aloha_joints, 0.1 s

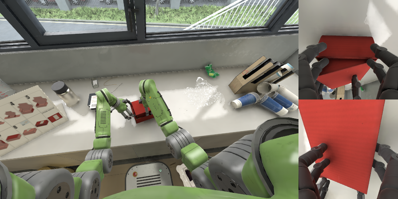R joints -20 -4 48 61 137 123 -37, 512 -42 97, 10 3 -99, -96 -24 -11, 83, tips 18 -49 147, 18 51 146, -18 50 146, -18 -49 146. L joints -2 3 17 86 164 122 -21, 510 78 80, 11 -43 -90, 97 24 0, 86, tips 19 51 147, 18 -51 147, -18 -51 147, -18 50 146. Torso joints 777. Base. Head -7 56. Camera 97 -8 812, 55 -7 -83, -13 -99 0
[-0.029, 0.061, 0.301, 1.503, 2.856, 2.130, -0.362, 0.68, 0.019, 0.051, 0.147, 0.018, -0.051, 0.147, -0.018, -0.051, 0.147, -0.018, 0.050, 0.146, -0.348, -0.072, 0.840, 1.071, 2.387, 2.152, -0.649, 0.66, 0.018, -0.049, 0.147, 0.018, 0.051, 0.146, -0.018, 0.050, 0.146, -0.018, -0.049, 0.146, 0.777, 0.000, 0.000, 0.000, -0.126, 0.979]

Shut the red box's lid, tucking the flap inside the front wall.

[-0.044, 0.063, 0.282, 1.485, 2.851, 2.087, -0.347, 0.68, 0.019, 0.051, 0.147, 0.018, -0.051, 0.147, -0.018, -0.029, 0.147, -0.018, 0.033, 0.146, -0.347, -0.051, 0.835, 1.047, 2.382, 2.161, -0.656, 0.76, 0.018, -0.054, 0.147, 0.018, 0.057, 0.147, -0.018, 0.058, 0.146, -0.018, -0.059, 0.146, 0.776, 0.000, 0.000, 0.000, -0.126, 0.979]
